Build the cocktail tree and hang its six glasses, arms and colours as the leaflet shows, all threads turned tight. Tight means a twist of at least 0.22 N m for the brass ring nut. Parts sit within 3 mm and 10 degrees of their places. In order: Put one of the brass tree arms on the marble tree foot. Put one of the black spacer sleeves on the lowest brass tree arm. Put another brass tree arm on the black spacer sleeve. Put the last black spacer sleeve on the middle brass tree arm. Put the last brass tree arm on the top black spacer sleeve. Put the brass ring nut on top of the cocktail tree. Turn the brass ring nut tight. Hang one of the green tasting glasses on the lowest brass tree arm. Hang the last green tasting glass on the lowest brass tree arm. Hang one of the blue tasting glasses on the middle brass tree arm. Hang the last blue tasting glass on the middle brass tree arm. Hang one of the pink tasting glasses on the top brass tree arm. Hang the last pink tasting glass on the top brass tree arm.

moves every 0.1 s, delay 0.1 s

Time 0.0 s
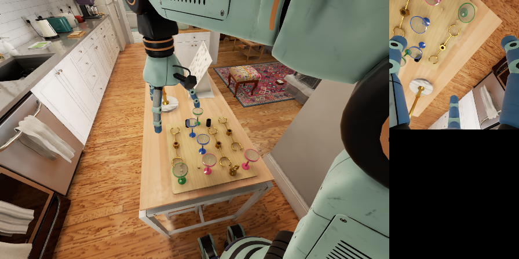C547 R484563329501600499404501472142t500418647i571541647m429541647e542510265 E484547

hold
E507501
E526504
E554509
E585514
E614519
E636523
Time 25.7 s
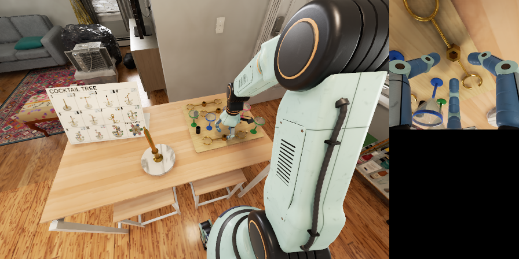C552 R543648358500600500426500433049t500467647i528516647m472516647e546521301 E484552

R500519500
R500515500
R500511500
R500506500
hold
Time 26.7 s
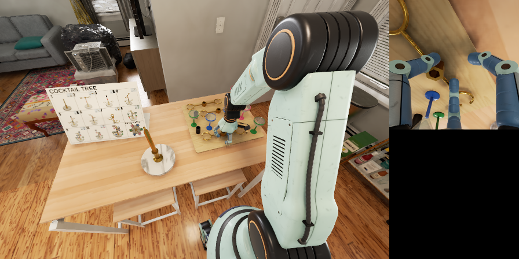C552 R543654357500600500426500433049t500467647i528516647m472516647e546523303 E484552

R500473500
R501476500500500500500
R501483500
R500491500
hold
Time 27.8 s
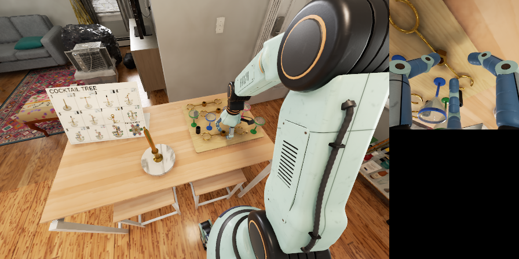C552 R544643358500600500414500449049t500467647i528516647m472516647e547518296 E484552

R505498502500541501500
R504499503500541500500
R503499503499541500500
R503499503499542501500
R504499503500542500500
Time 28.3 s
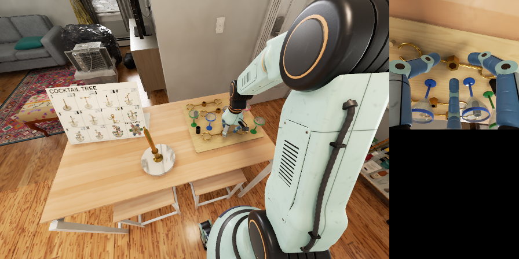C552 R546642359500600500403500523049t500467647i528516647m472516647e548518297 E484552

R504499503500541500500
R503500504500541500500
R502500504500542500500
R502499504500541501500
R502499504500541501500
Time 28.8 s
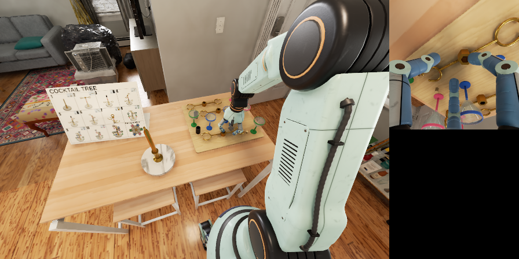C552 R547642361500600500448500586049t500467647i528516647m472516647e548519298 E484552

R501500504500541500500
R500501505500541500500
R498502506500542500500
R496502507500541501500
R494502508500541501500
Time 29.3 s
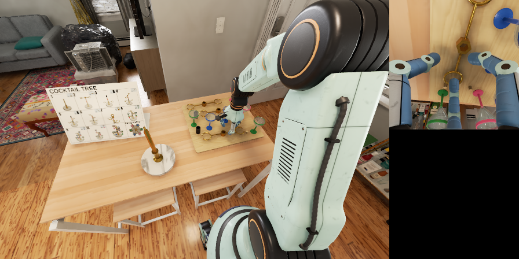C552 R547642364500600500524500597049t500467647i528516647m472516647e548520300 E484552

R493503509500540500500
R493503508500532500500
R495502505500523500500
R497501503501512500500
hold
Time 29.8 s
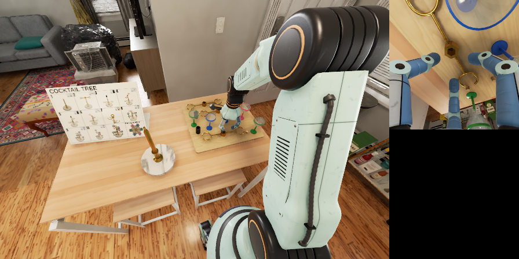C552 R544643367500600500574500567049t500467647i528516647m472516647e547522303 E484552

hold
hold
R500509499499500501500
R499518498
R499524499
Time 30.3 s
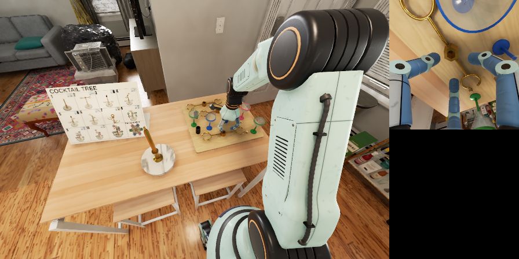C552 R544648367499600499574501567049t500467647i528516647m472516647e547524305 E484552

R500524500
R500521500
R500515500
R500507500
hold
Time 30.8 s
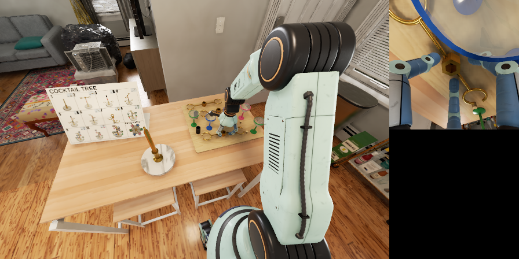C552 R544657367499600499574501567049t500467647i528516647m472516647e546528310 E484552

hold
Rt500507500i494497500m506497500
Rt500513500i489494500m511494500
Rt500513500i489494500m511494500
Rt500499500i490494500m510494500
Rt500504498i494496497m506496497
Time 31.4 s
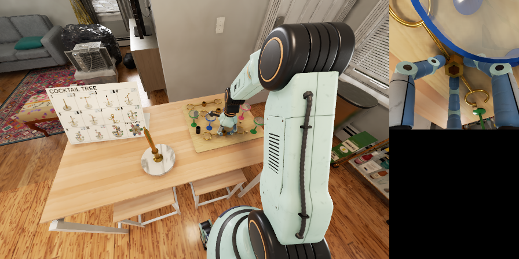C552 R544657367499600499574501567030t500478647i520512647m480512647e546528310 E484552

Rt500511495i488493493m512493493
Rt500518492i481490488m519490488
Rt500516493
R500500500
hold
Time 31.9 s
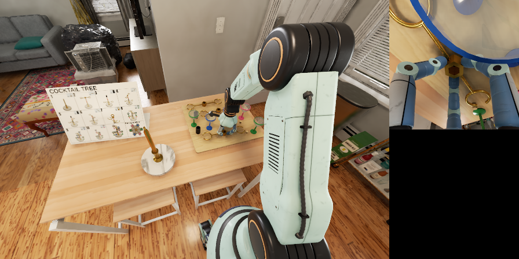C552 R544657367499600499574501567027t500479646i519510646m481510646e546528310 E484552

hold
R500489500
R499477499
R495461497
R490449494500498500500
R485443491
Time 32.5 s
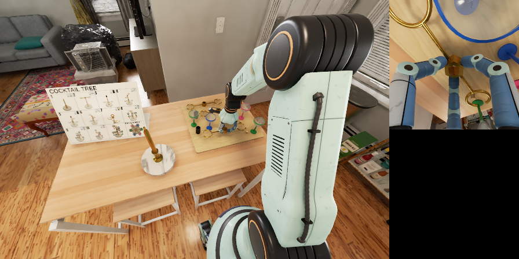C552 R542644366499600500574501567027t500479646i519510646m481510646e546521301 E484552

R479442489500499500500i481491490m518491490
R473444488500501500500
R468448487499503500500
R461453486499504500500
R456459485499506501500
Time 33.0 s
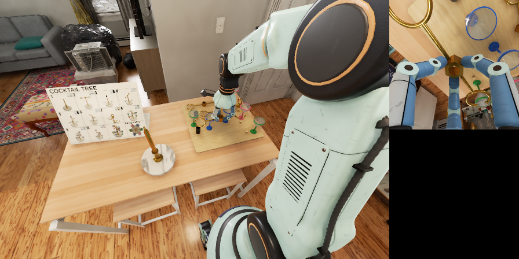C552 R528615360500600500575500566027t500479646i518511646m481511646e544511282 E484552

R451466482499507501500
R447471481499507500500
R445473480500507500500
R445476479500507501500
R444478478499506501500
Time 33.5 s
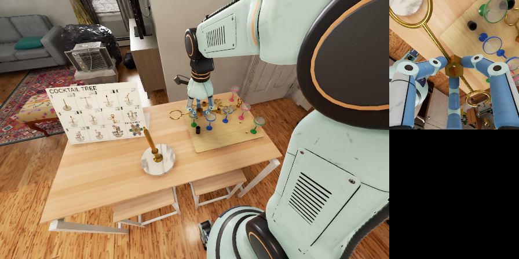C552 R501597350501600501583499556027t500479646i518511646m481511646e539509275 E484552

R444480478499504501500
R443482477500500501500
R444485475500497501500i481492490m519491490
R446490473499493501500
R450495473499491501500
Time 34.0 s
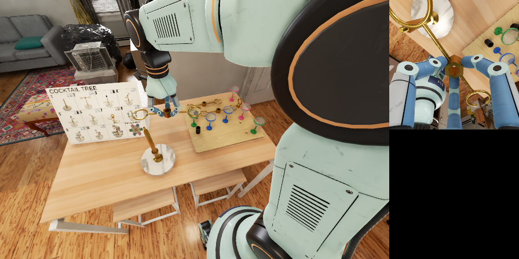C552 R471588337501600501583499556027t500479646i518511646m481511646e530511275 E484552

R462499479499492501500
R475501485499495501500
R488501493500497501500
hold
hold
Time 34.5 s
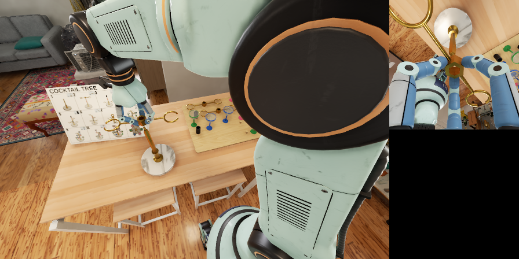C552 R456587328500600501577500564027t500479646i518511646m482511646e525513276 E484552

hold
R501505498500502501500
R501510496500504501500
R501512497500504501500
R501513499
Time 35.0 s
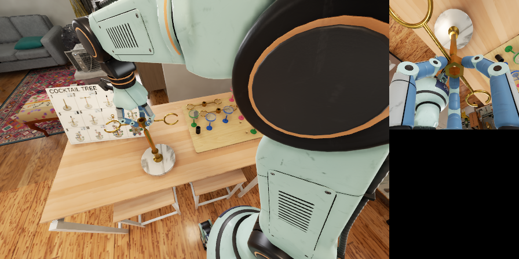C552 R456590327499600500579501561027t500479646i518511646m482511646e526512275 E484552

R501514500
R500514500
R500515500
R500516500
R500519499501500498500
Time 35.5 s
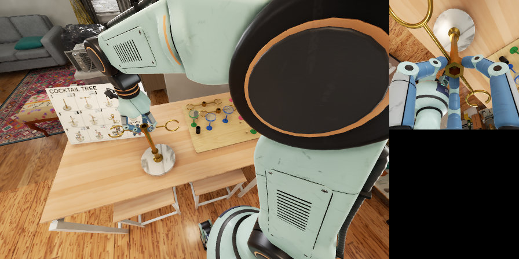C552 R457597327498600501580501561027t500479646i518511646m482511646e525513276 E484552

R500521499503500495500
R500520499506500491500i481492490m519492490
R499517498509501487500
R498515498510500485500
R499515498511500485500
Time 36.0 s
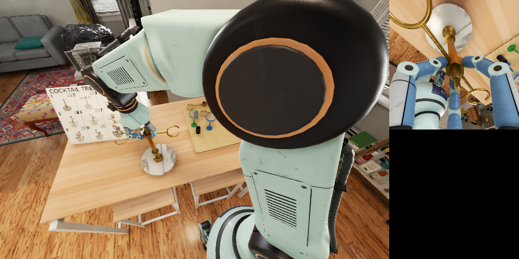C552 R456608327513599511579483559027t500481645i519512646m482512646e517517278 E484552

R499516499511500485500
R499517499511500485500
R500520500509500486500
R500524500507500489500t500509497m520490490
R502529501
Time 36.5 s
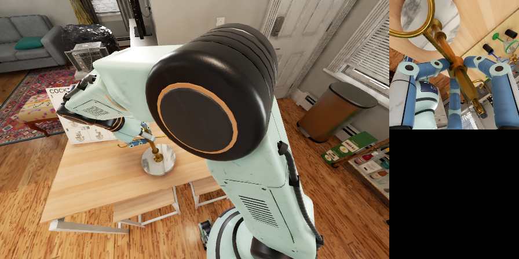C552 R456616327536589527571455554025t500484643i520513647m482512646e504523278 E484552

R502533502502500498500t500506498i476490487m521491489
R502535502
R502532502t500507497m521493489
R502525501i477492488m522494489
R501517501i478494490
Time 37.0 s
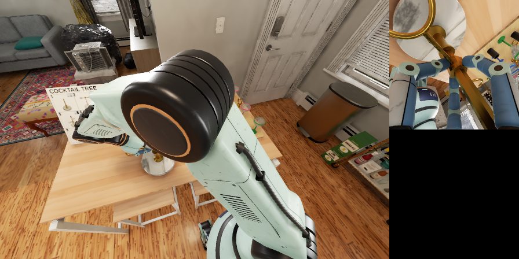C552 R456633327539587530570451553025t500484644i520512647m481511646e498529281 E484552

R501508501
Rt500506498i477493489m521495490
R502501501
Rm522494489
R500500500500500500500
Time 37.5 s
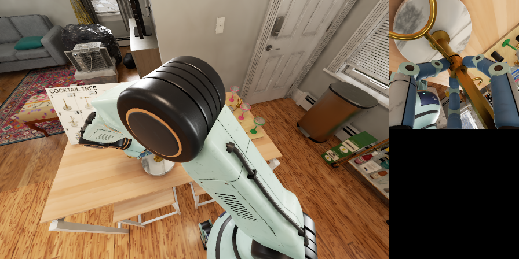C552 R456636326539587530570451553025t500484643i520512647m482512646e497530281 E484552

hold
Rt500504499i476493488m522494489
hold
R500500500500500500500
hold
Rt500503500i476493488m522495489
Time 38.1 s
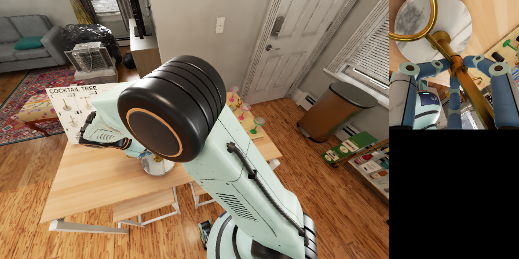C552 R455636326538588529570452553025t500485643i520513647m482512647e497530281 E484552

hold
Ri478492489m520493490
Rt500501500i489497496m511497496
Rt500500499i501500500m500499500
Rt500497500i502501500m498501500
Rt500495500i503502500m497502500
Rt500490501i506504499m493504499
Rt500489502i505503499
Ri503501499
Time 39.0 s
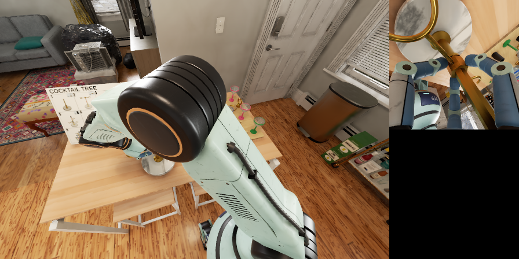C552 R455636326538588529570452553038t500477644i525516647m476515647e497530281 E484552

Rt500495502m498500500
Ri500499500
hold
hold
R502503500501492498500
R503505500501483498500
